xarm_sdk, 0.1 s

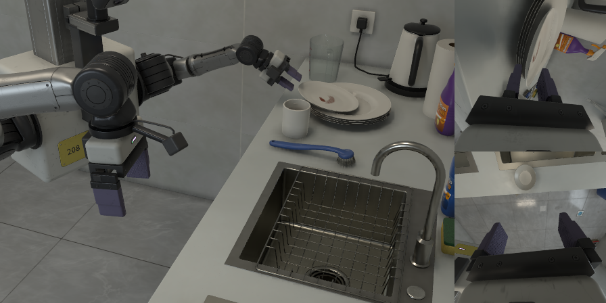R 571 -261 1124, 8 3 -100, 50 -87 1, 94. L 202 680 889, 72 44 -53, 46 28 85, 31. Base. Camera 1159 -671 1616, -58 63 -52, 73 68 1
right.set_servo_cartesian([570.6, -260.8, 1124.4, 179.6, -4.7, 30.1])
right.set_gripper_position(850)
left.set_servo_cartesian([202.1, 680.3, 889.5, 122.3, -0.2, 121.5])
left.set_gripper_position(282)
base.move(0.0, 0.0, 0.0)

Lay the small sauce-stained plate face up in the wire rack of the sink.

right.set_servo_cartesian([570.7, -260.3, 1124.2, 179.6, -4.7, 30.1])
left.set_servo_cartesian([201.6, 680.4, 883.0, 121.6, 0.0, 121.4])
base.move(-0.1, 0.2, 0.0)
